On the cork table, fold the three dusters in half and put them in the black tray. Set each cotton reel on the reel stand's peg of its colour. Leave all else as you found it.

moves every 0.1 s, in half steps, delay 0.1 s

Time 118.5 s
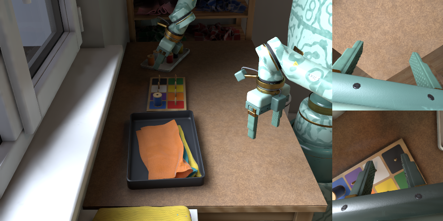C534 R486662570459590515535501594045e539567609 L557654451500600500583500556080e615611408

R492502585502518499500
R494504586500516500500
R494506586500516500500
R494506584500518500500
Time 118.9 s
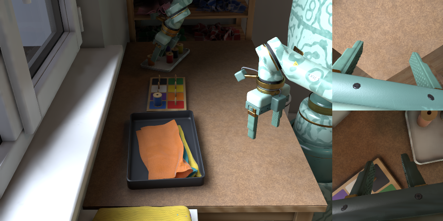C534 R484662588461590520546500589045e542566618 L557654451500600500583500556080e615611408

R494506581500518500500
R493508575501518502500
R492510567501518502500
R493510555500516500500
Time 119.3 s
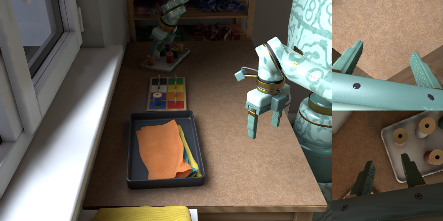C534 R483664605464590525558500582045e546568625 L557654451500600500583500556080e615611408

R491512541500514500500
R490520530e506524501
R489530523e502534496
R490536520
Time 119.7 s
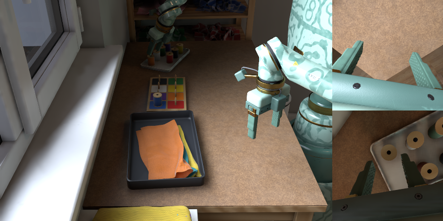C534 R481668613466590528564500577045e547571626 L557654451500600500583500556080e615611408

R488538514
R488532511
R490526510
R493520508
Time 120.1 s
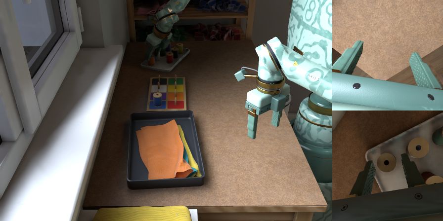C534 R478676616466590528564500577045e547578623 L557654451500600500583500556080e615611408

R495518506
R494514502
R497510502
hold
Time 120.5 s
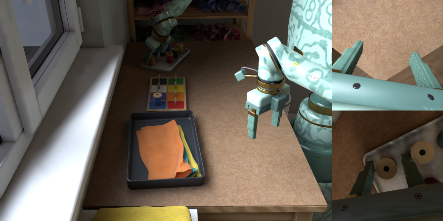C534 R477680617466590528564500577045e547581621 L557654451500600500583500556080e615611408

R500500500
hold
hold
R500498500500500500495
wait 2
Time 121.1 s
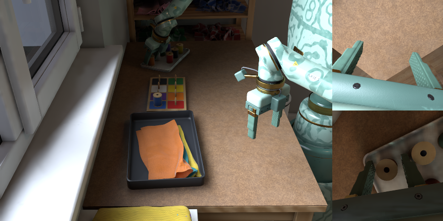C534 R477680617466590528564500577044e546582620 L557654451500600500583500556080e615611408

R500500500500500500495
hold
R503500500500500500495
R503498500
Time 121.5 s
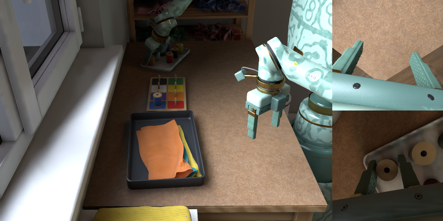C534 R476680617466590528564500577035e546582620 L557654451500600500583500556080e615611408

R501498502500500500495
hold
R500500500500500500495
hold
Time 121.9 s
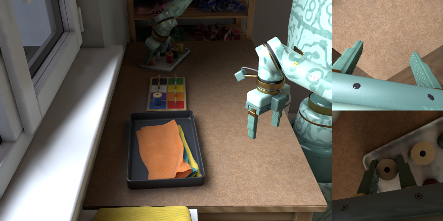C534 R477680617466590528564500577030e547582620 L557654451500600500583500556080e615611408

hold
R500492500
R500484500
R502476499
R502472499
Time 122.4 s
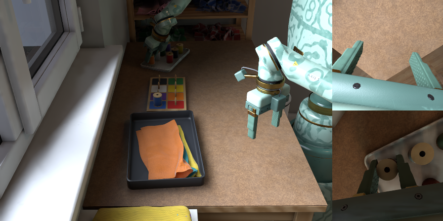C534 R477678617466590528564500577030e547581621 L557654451500600500583500556080e615611408

R502466499
R502460499
R506456491
R507454480
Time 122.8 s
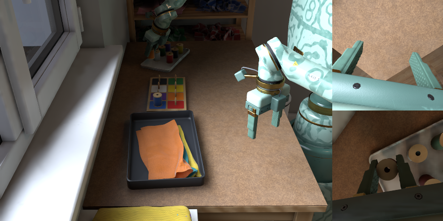C534 R477670617466590528564500577030e547576624 L557654451500600500583500556080e615611408

R510464470500494500500
R512474462500488500500
R515482452500484500500
R517484445500484500500
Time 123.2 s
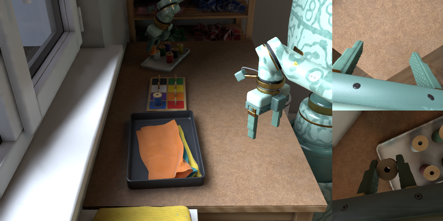C534 R479663610464590526559500580030e548570627 L557654451500600500583500556080e615611408

R518488440500484500500
R520490436500484500500
R521490430500482500500
R523492429499482498500
